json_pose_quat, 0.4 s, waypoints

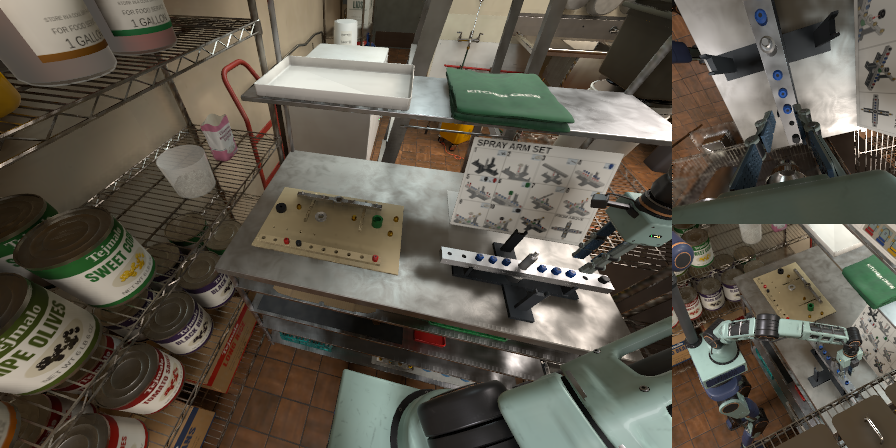R 484 -376 152, 1 -1 -100, 100 0 1, 34. Base. Camera -4 154 679, 65 16 -75, 24 -97 0
{"arm": {"position": [0.484, -0.376, 0.152], "rotation": [0.006, 0.706, 0.708, -0.001], "gripper": 0.034}, "base": [0.000, 0.000, 0.000]}

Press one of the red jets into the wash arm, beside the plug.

{"arm": {"position": [0.475, -0.235, 0.172], "rotation": [0.001, 0.706, 0.708, 0.001]}}
